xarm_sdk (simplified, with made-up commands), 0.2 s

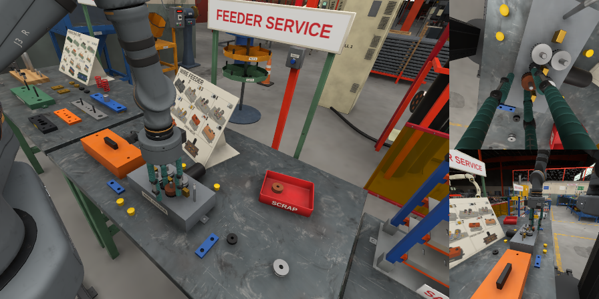R 394 112 904, 1 0 -100, 39 92 0, 47. Base. Camera 178 -286 1385, 60 53 -60, 70 -71 7
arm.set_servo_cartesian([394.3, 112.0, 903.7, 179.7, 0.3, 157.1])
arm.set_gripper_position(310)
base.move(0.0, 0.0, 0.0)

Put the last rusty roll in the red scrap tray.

arm.set_servo_cartesian([393.3, 111.9, 911.7, 179.7, 0.3, 157.1])
arm.set_gripper_position(237)
base.move(0.0, -0.1, 0.0)
